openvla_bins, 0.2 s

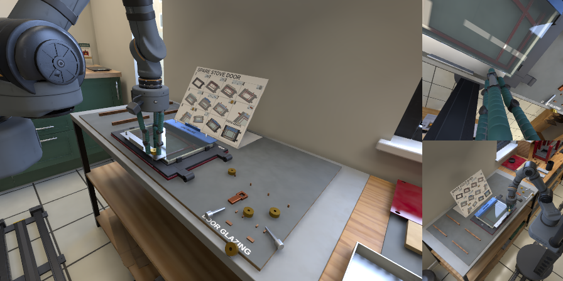R -183 28 662, -7 90 42, 89 -14 43, 23. Base. Camera 385, 7 -90 -43

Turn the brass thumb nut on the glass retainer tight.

127 128 128 122 203 163 27 128 128 128
